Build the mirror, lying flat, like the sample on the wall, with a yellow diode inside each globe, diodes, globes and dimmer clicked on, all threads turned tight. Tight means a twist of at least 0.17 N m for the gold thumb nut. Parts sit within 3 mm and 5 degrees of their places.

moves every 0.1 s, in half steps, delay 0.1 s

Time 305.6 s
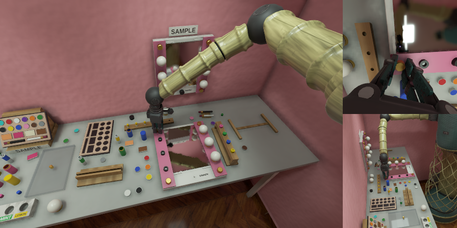C546 R481671388500600499487499401021e577541392

R498498499500576500500
R498498499500596500500e508506500
R498498499500600500500
R498498499500602500500
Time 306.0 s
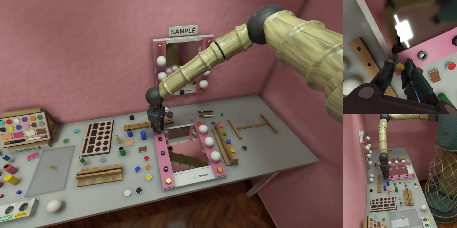C546 R481671388500600499444499417021e578542392

R498498499500602500500e502508499
R498498499500600500500
R498498499500600500500
R498498499500600500500e502508499
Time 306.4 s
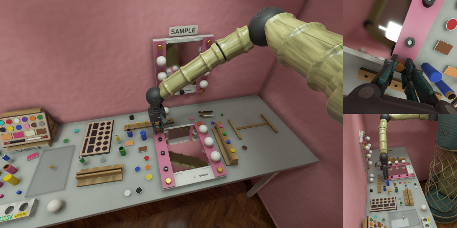C546 R481671388499600500402499479021e579543392

R498498499500600500500
R498498499500600500500
R498498499500602500500e502510499
R498498499500602500500
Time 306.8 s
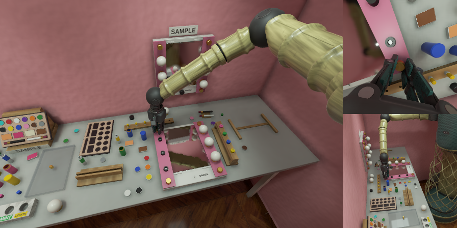C546 R481671388499600500414499551021e580544392

R498498499500600500500
R498498499500600500500e504512499
R496498499500602500500
R498498499500604500500
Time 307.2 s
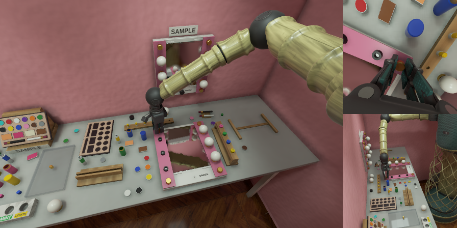C546 R481671388500600500472500596021e581546392

R498498499500606500500
R498498499500608500500e504512499
R498498499500608500500
R498498499501610502500
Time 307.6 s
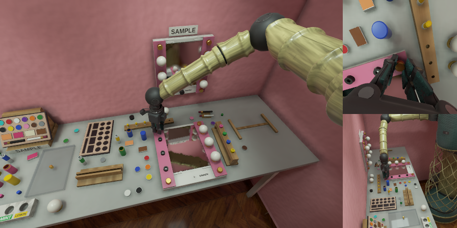C546 R481671388501600500546500589023e582548391

R498498499501610502500
R498498499500608500500e504510499
R498498499500606500500
R498500499500606500500
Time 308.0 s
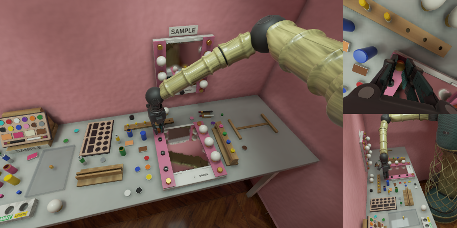C546 R481671388500600500596500528022e583549391

R498500499500608500500e506512498
R498498499500608500500
R498498499500608500500
R498500499500608500500
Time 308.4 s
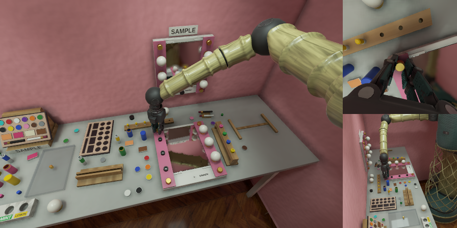C546 R481671388500600500588500452022e584551391

R498500499500606500500e506512498
R498498499500572500500
R498498499500532500500
hold
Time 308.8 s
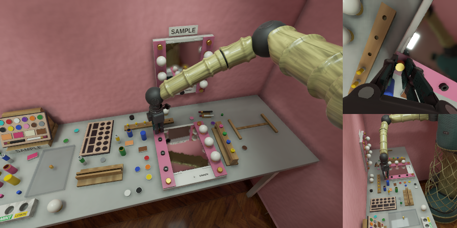C546 R481671388500600500538500408021e585552391

hold
R498498499500500500515
hold
hold
